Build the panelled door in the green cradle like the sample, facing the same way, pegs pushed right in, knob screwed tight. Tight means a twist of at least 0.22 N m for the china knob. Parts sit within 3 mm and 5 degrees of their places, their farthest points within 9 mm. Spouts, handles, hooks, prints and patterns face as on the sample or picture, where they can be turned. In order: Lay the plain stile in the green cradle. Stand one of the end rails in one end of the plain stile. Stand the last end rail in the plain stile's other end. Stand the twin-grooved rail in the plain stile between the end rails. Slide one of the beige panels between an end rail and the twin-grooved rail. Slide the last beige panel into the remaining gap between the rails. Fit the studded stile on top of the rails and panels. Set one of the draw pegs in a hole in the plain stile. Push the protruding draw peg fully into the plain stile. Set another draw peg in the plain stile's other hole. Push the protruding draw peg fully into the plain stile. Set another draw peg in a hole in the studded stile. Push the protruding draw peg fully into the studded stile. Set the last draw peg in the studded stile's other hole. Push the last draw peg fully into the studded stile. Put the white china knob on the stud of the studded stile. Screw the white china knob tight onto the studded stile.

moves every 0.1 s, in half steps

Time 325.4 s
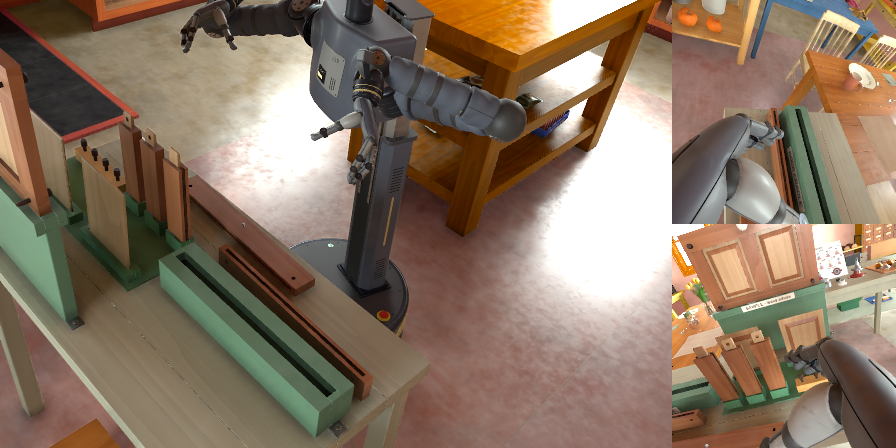C541 R442711664522560423407489466096t515488623i521606624m504606625r487607622l472604602e432742763 L520704542429554456434469568096t515512623i521394624m504394625r487393622l472396602e613694575

hold
R500496500 L500496500
R500486500e500486500 L500486500e500486500
R500472500e500472502 L500472500e500470500
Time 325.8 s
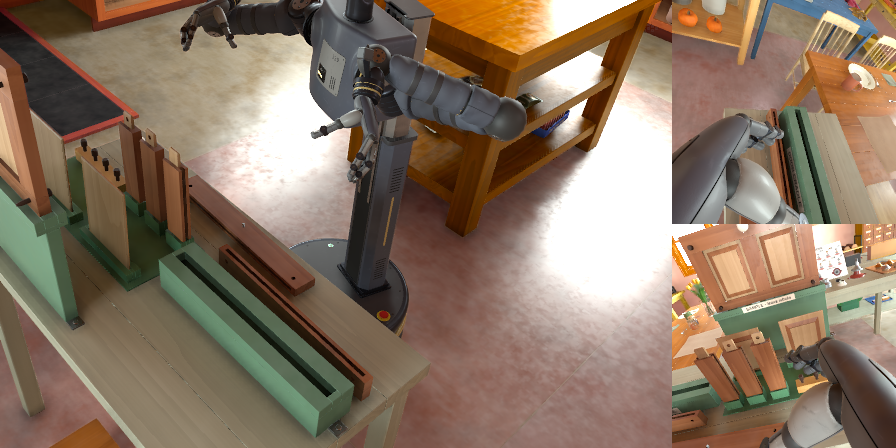C541 R441709664522560423407489466096t515488623i521606624m504606625r487607622l472604602e432741763 L520703542429555456434469568096t515512623i521394624m504394625r487393622l472396602e612693575

R500460500e500460500 L500460500e500460500
R500450502e496454496 L500450502e498458498
R500450500e496452494 L500450502e496460496
R500456500e498456498 L500456500e498460498
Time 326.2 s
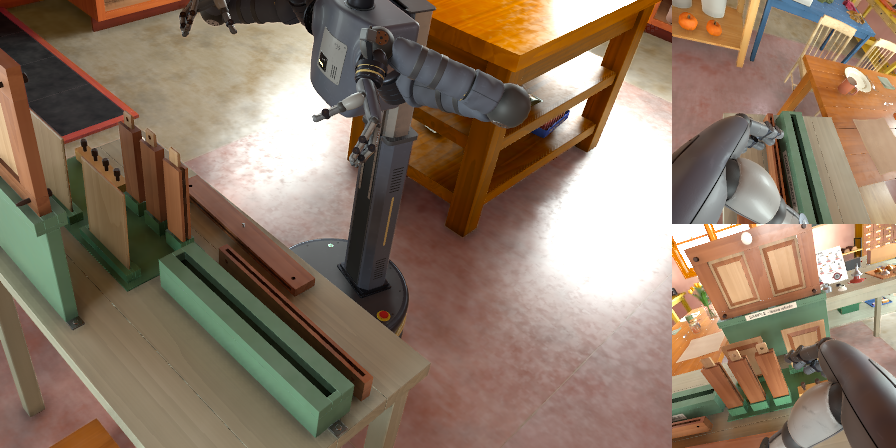C541 R441698664522560423407489466096t515488623i521606624m504606625r487607622l472604602e431731763 L520692543429554456434469568096t515512623i521394624m504394625r487393622l472396602e612685574

R500460500e500460500 L500460498e500460500
R500460500e500460500 L500458500e500460500
R500462500e500462500 L500460502e500460500
R500462500e500462500 L500462500e500462500
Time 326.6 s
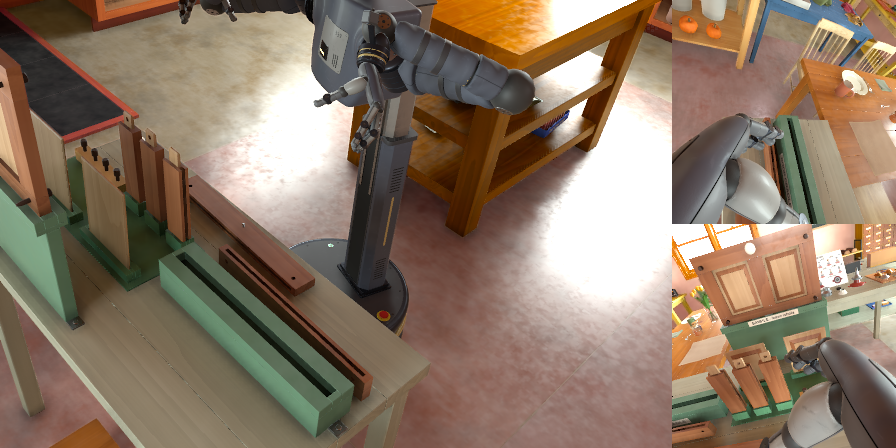C541 R441690664522560423407489466096t515488623i521606624m504606625r487607622l472604602e431722762 L520683543429554456434469568096t515512623i521394624m504394625r487393622l472396602e612676574

R500464500e502464502 L500464500e502462502
R500460500e502462500 L500462500e500460500
R502458502e500458500 L500458500e500456500
R502460502e500458502 L500460500e500458500
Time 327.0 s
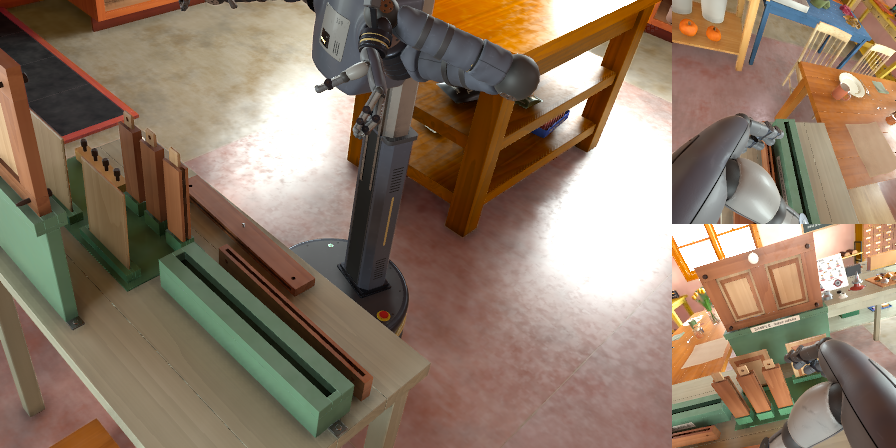C541 R442681664522560423407489466096t515488623i521606624m504606625r487607622l472604602e431714762 L520675542429554456434469568096t515512623i521394624m504394625r487393622l472396602e612668574

R500462500e500460502 L500460500e500460500
R500466500e502464502 L500466500e502462502
R500476500e506474506 L500478500e504466504
hold
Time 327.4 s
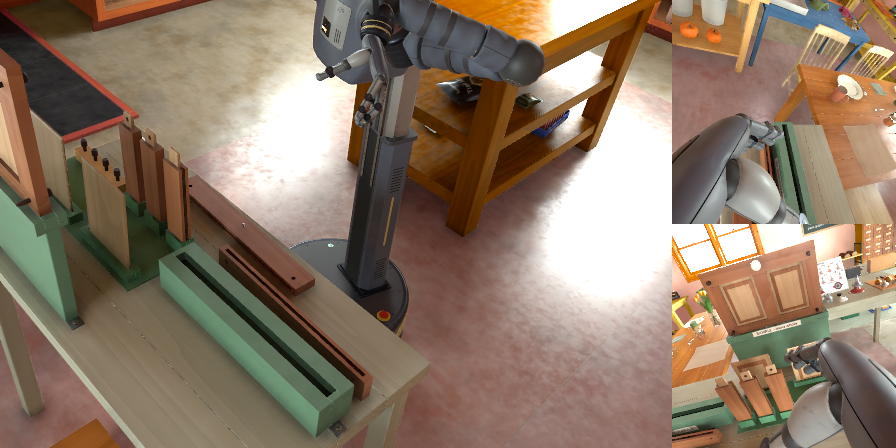C541 R442675664522560423407489466096t515488623i521606624m504606625r487607622l472604602e432707763 L520669542429555456434469568096t515512623i521394624m504394625r487393622l472396602e612660575

L500496502
hold
hold
hold
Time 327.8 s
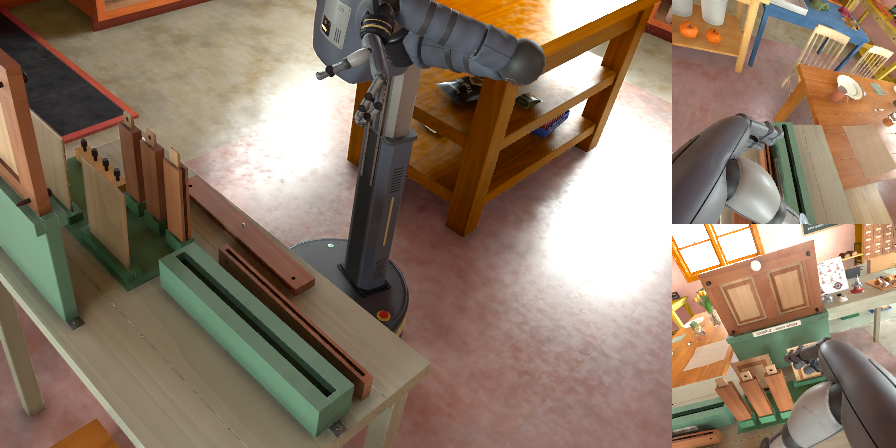C541 R442676664522560423407489466096t515488623i521606624m504606625r487607622l472604602e432707763 L520669543429555456434469568096t515512623i521394624m504394625r487393622l472396602e612659575

hold
B500500504
B500500511
B500500520
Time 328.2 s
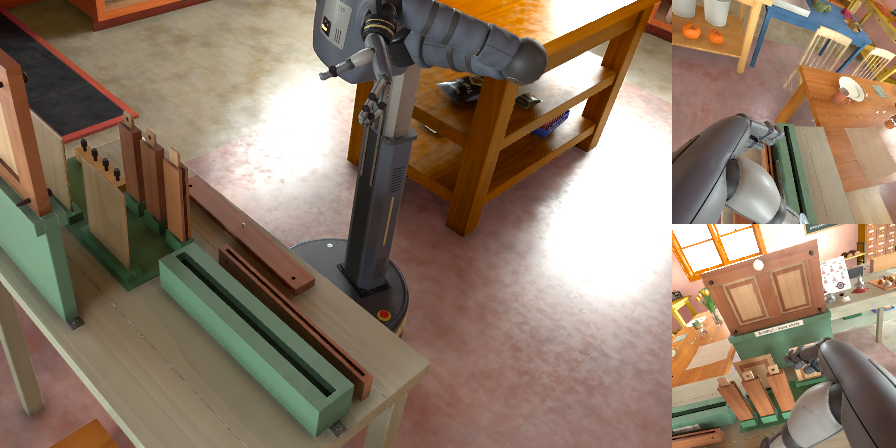C541 R442676662523560423407489464096t515488623i521606624m504606625r487607622l472604602e431707762 L523669542430555454433469567096t515512623i521394624m504394625r487393622l472396602e614659575

L502500498 B500500528
L504500498 B500500536
R502498498 B500500543
B500500549
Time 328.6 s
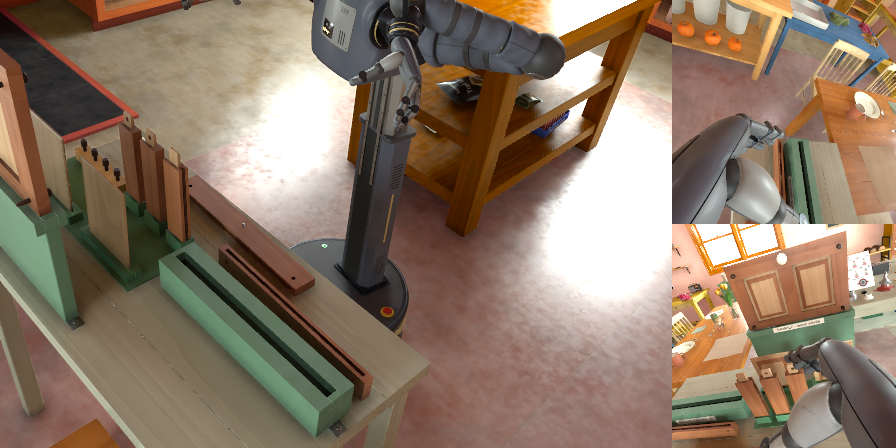C541 R446675650532560426412489454096t515488623i521606624m504606625r487607622l472604602e425706750 L540669540435554447426469559096t515512623i521394624m504394625r487393622l472396602e625659583

L502500500 B500500555
B500500561
R500500498 B500500566
B500500571
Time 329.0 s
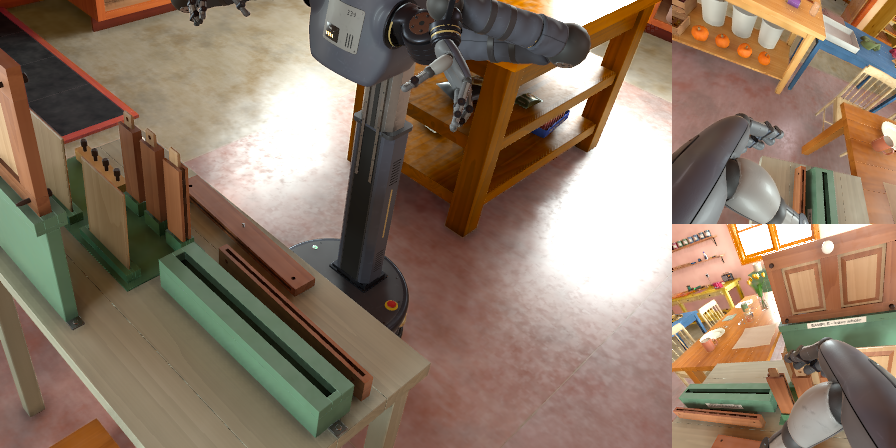C541 R455675632545560433422489438096t515488623i521606624m504606625r487607622l472604602e416706727 L568669542446554436416469545096t515512623i521394624m504394625r487393622l472396602e643659599

R502500500 L502500502 B500500575
B500500579
B500500581
B500500584
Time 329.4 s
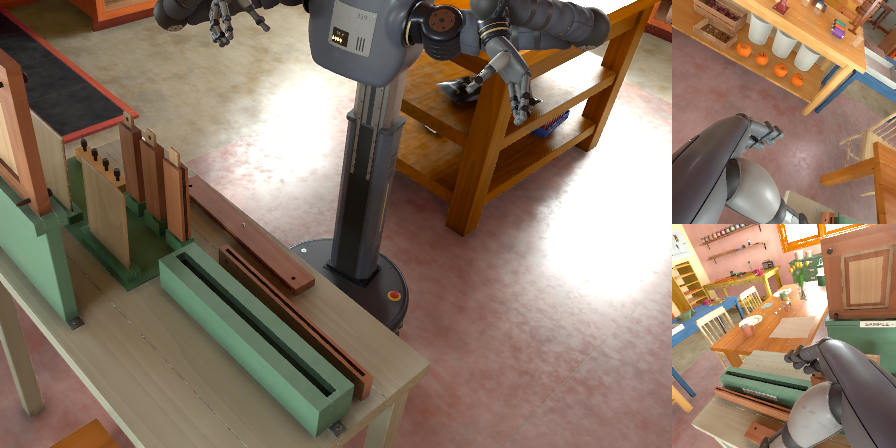C541 R471675613559560446438489422096t515488623i521606624m504606625r487607622l472604602e411706697 L602669551462554425408469524096t515512623i521394624m504394625r487393622l472396602e662659624

B500500585
B500500586
B500500586
B500500586
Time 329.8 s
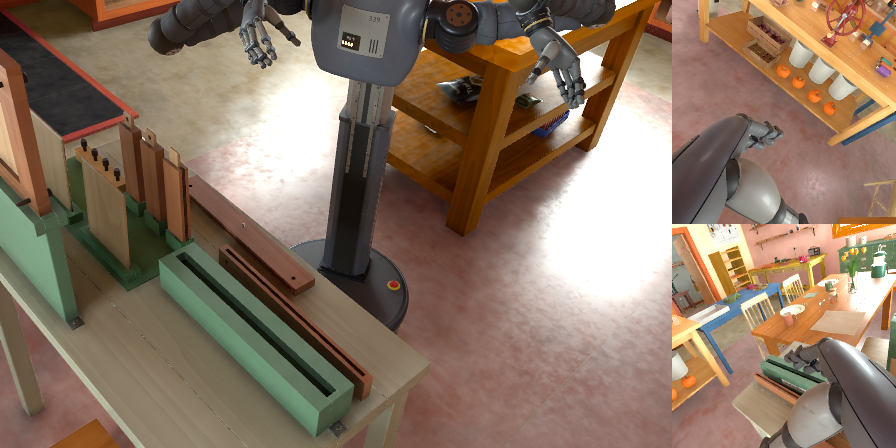C541 R493675596571560462460489409096t515488623i521606624m504606625r487607622l472604602e414706663 L635669570482555418405469500096t515512623i521394624m504394625r487393622l472396602e675659655

B500500584
B500500581
B500500578
B500500575
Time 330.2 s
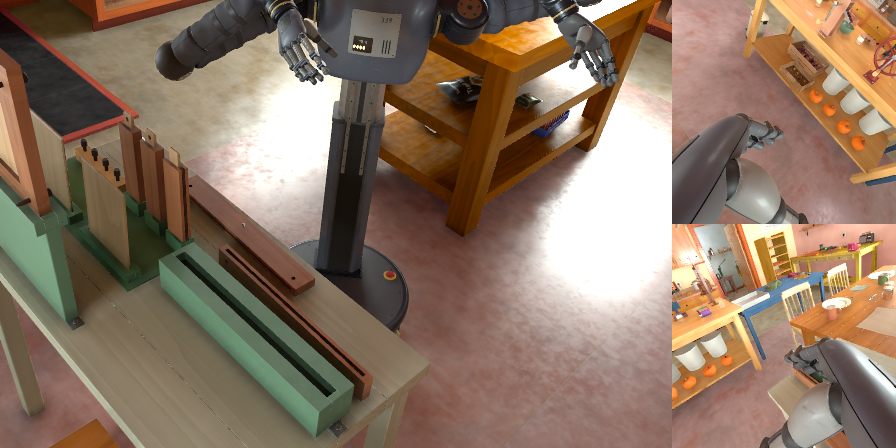C541 R517675587578560480483489402096t515488623i521606624m504606625r487607622l472604602e424706632 L661669594502554416408469477096t515512623i521394624m504394625r487393622l472396602e679659687

B500500571
B500500565
B500500560
B500500554
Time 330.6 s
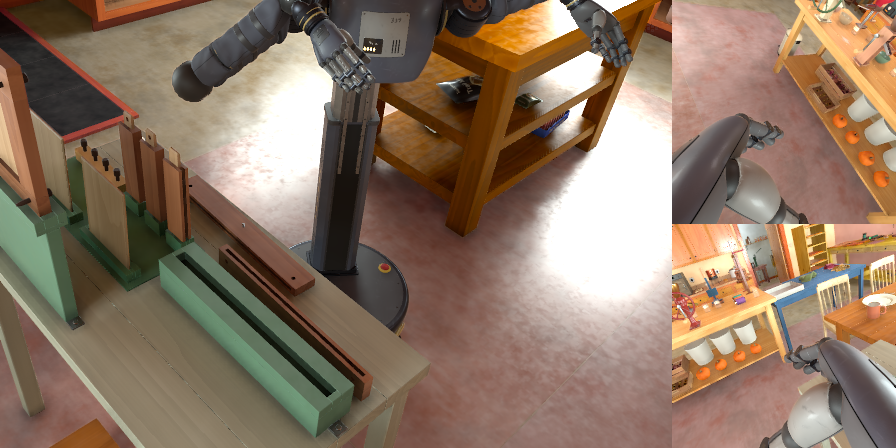C541 R537675583580560495502489401096t515488623i521606624m504606625r487607622l472604602e438706609 L678669618518554418414469460096t515512623i521394624m504394625r487393622l472396602e678659713

B500500548
L500500498 B500500540
B500500533
L498498498 B500500526
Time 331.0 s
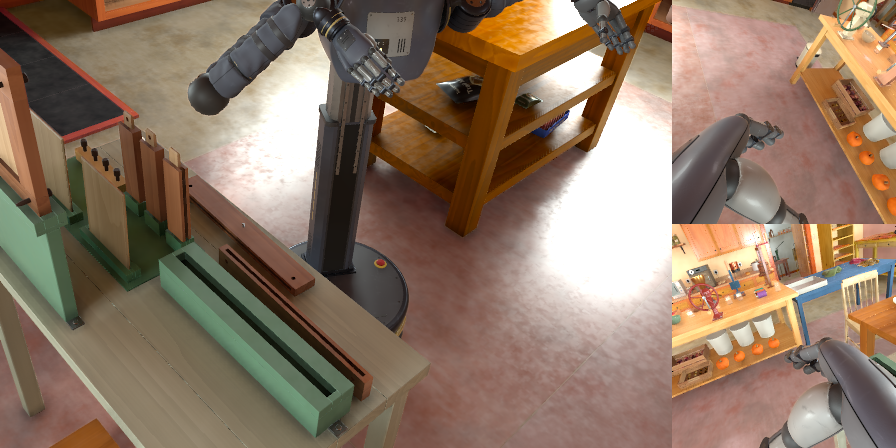C541 R550675583580560504513489401096t515488623i521606624m504606625r487607622l472604602e449706596 L685669633527554421419469451096t515512623i521394624m504394625r487393622l472396602e674659729

B500500519
R496500500 L498500498 B500500511
B502500503
B508500500
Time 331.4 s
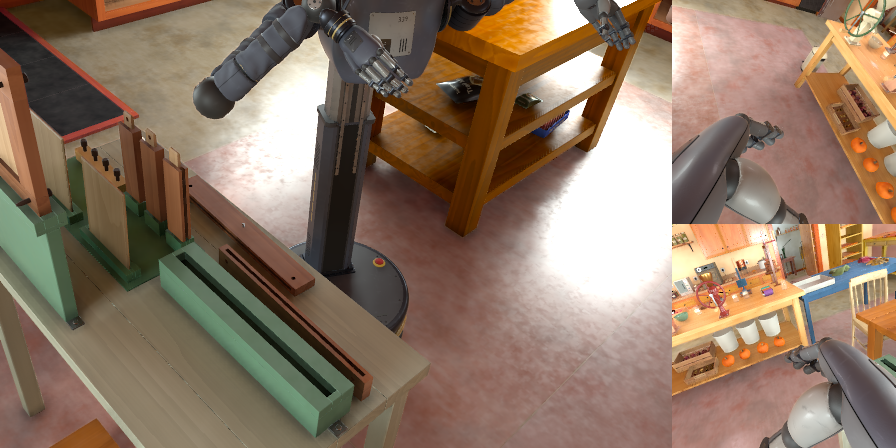C541 R552675583580560506516489402096t515488623i521606624m504606625r487607622l472604602e453706593 L687669637530554421420469448096t515512623i521394624m504394625r487393622l472396602e673659733

B519500499
B532500499
B543500499
B551500500
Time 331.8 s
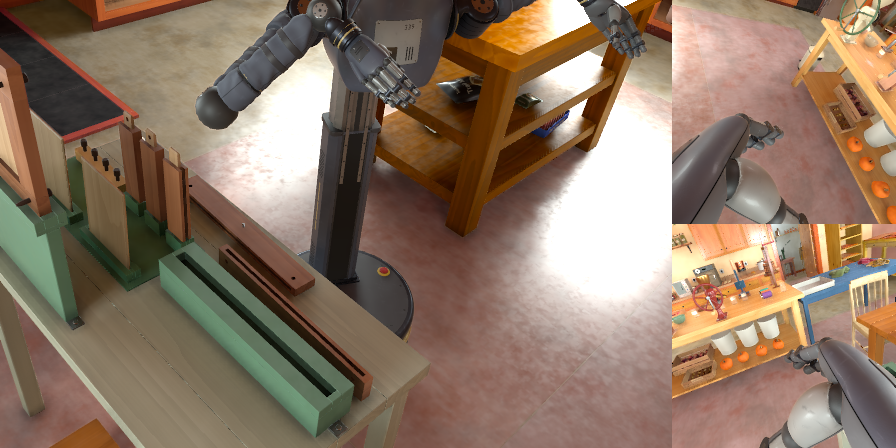C541 R556675569580560506515489402096t515488623i521606624m504606625r487607622l472604602e456706581 L691669623530554421420469449096t515512623i521394624m504394625r487393622l472396602e676659722

B558500500
B563500500
B566500500
R500500498 L500500498 B567500500
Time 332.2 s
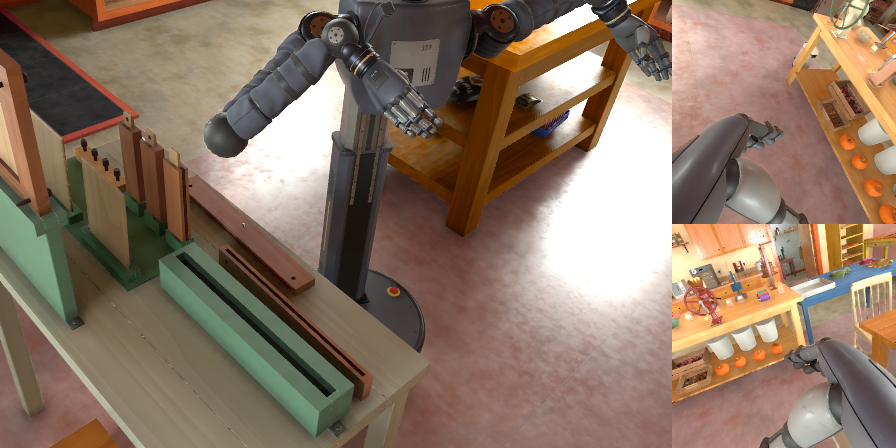C541 R564675543580560506515489402096t515488623i521606624m504606625r487607622l472604602e464706557 L699669597530554421420469449096t515512623i521394624m504394625r487393622l472396602e684659697

B566500500
B563500500
B558500500
B550500500
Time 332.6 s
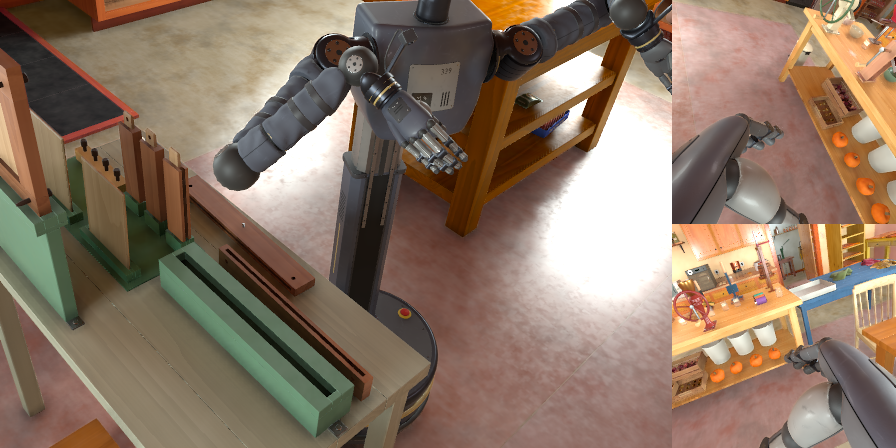C541 R572676517580560506516490402096t515488623i521606624m504606625r487607622l472604602e472707531 L707669571529555422420469448096t515512623i521394624m504394625r487393622l472396602e692659671

B540500500
B530500500
B519500500
B507500499
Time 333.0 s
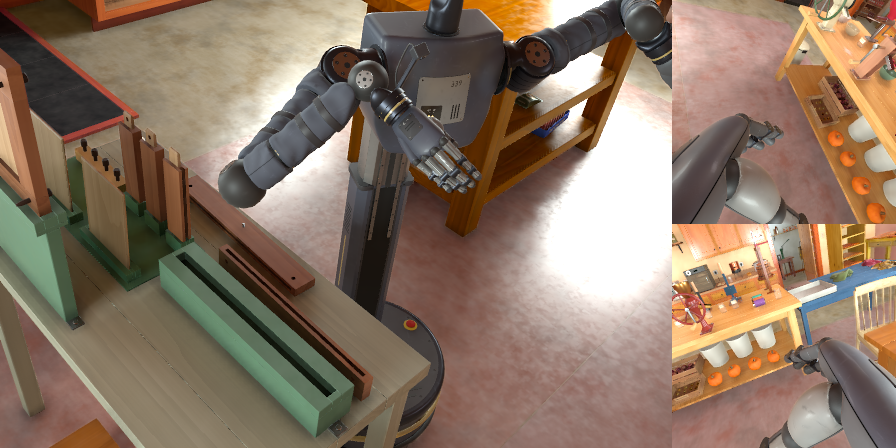C541 R576676506580560506516490402096t515488623i521606624m504606625r487607622l472604602e476707518 L710669560529555422420469448096t515512623i521394624m504394625r487393622l472396602e696659658

B500500494
B499500484
B500500471
B500500460
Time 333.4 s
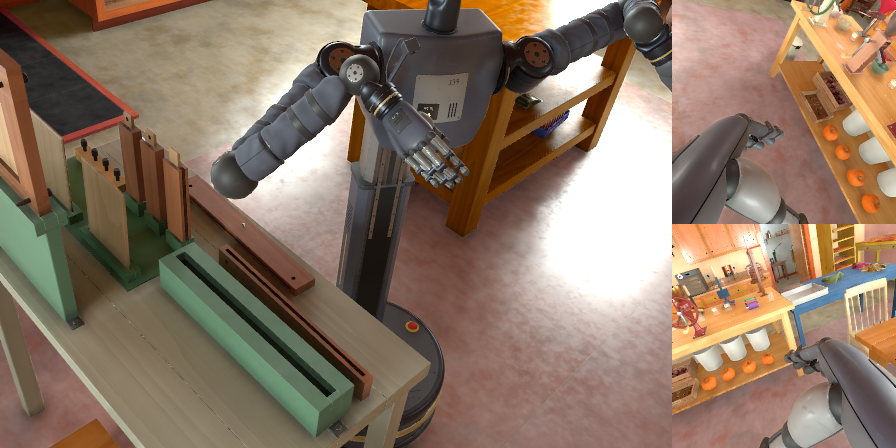C541 R569675508580560501510489401096t515488623i521606624m504606625r487607622l472604602e472706522 L707669554525554420417469453096t515512623i521394624m504394625r487393622l472396602e698659652

R497502492 L499502490 B500500450
L498500494 B500500442
B500500435
B500500429
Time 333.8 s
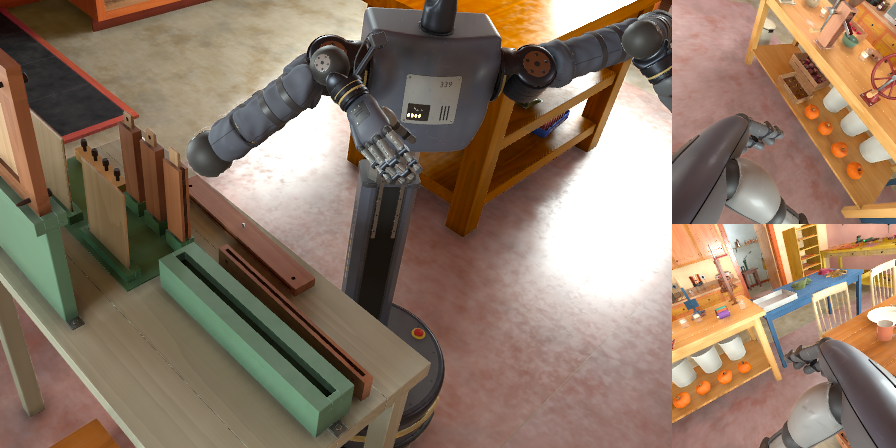C541 R550675509579560487492489401096t515488623i521606624m504606625r487607622l472604602e458706539 L693669530510555417410469469096t515512623i521394624m504394625r487393622l472396602e703659630

L498498500 B500500424
B500500420
R498502498 B500500419
B500500419
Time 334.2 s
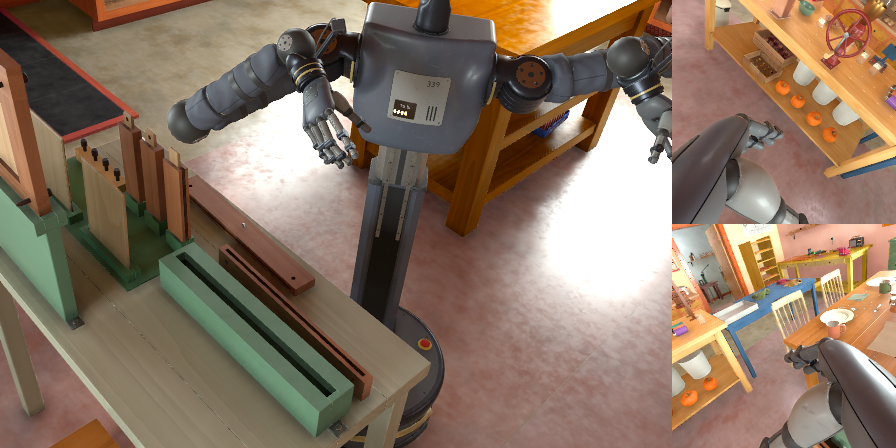C541 R526676516574560469469490405096t515488623i521606624m504606625r487607622l472604602e443707567 L670669503491555417405469490096t515512623i521394624m504394625r487393622l472396602e703659599

B500500421
B500500424
B500500429
B500500435
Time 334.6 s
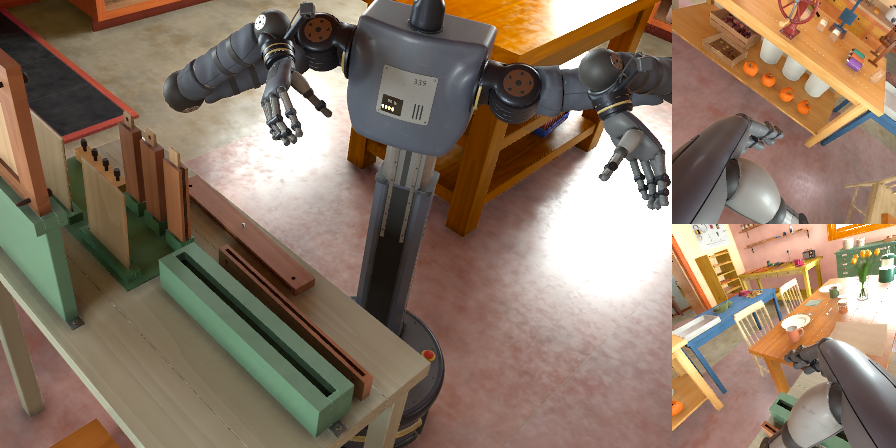C541 R507676527567560455451489413096t515488623i521606624m504606625r487607622l472604602e436707597 L646669486475554420405469509096t515512623i521394624m504394625r487393622l472396602e695659569

R502500498 L502502500 B500500443
B500500453
R502498500 B500500463
L502498502 B500500474
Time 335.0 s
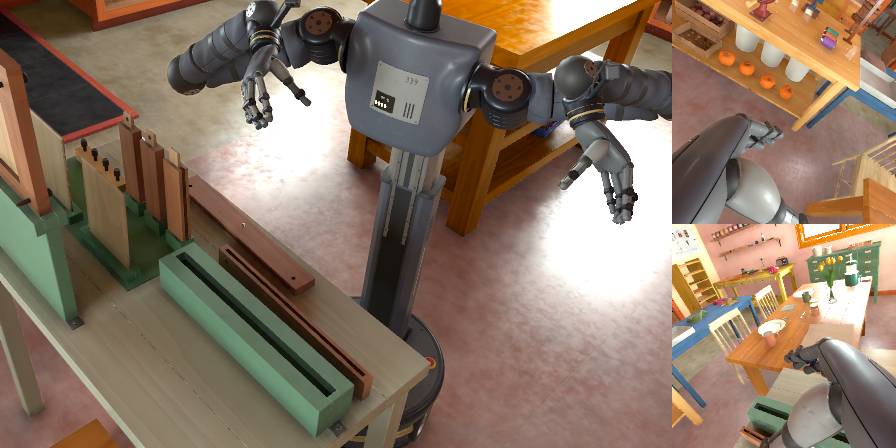C541 R494675538559560445439489422096t515488623i521606624m504606625r487607622l472604602e435707617 L625669475463555425408469524096t515512623i521394624m504394625r487393622l472396602e687659552

L504498502 B500500485
R504500498 L506500502
hold
hold
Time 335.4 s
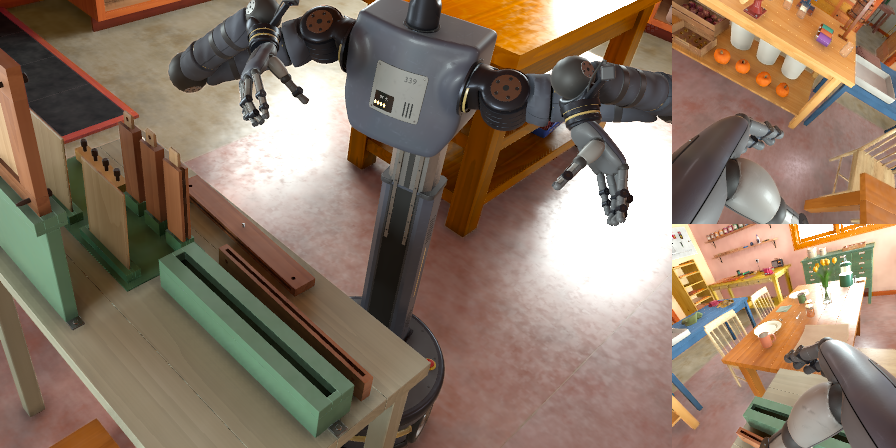C541 R493675539558560445437489423096t515488623i521606624m504606625r487607622l472604602e435706620 L623669475461554426408469525096t515512623i521394624m504394625r487393622l472396602e686659549

hold
L498500500
hold
hold
hold
